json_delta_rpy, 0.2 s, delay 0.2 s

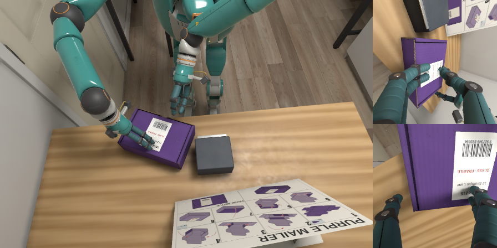R 621 -175 75, 4 12 -99, 22 97 13, 126, tips 0 -75 146, 12 75 145, -12 76 145. L 530 -21 144, 74 -18 -65, 63 -15 76, 19, tips 0 18 145, 12 -17 147, -12 -18 147. Base. Camera 895 105 789, -44 -12 -89, -12 99 -8

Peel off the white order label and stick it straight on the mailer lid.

{"right": {"grip": 0.94, "index": {"index_x": 0.0, "index_y": -0.2, "index_z": 0.9}}, "left": {"position": {"x": 16.9, "y": 37.0, "z": 16.1}, "rotation": {"roll": -0.1, "pitch": -1.5, "yaw": -0.5}, "grip": 0.16}}
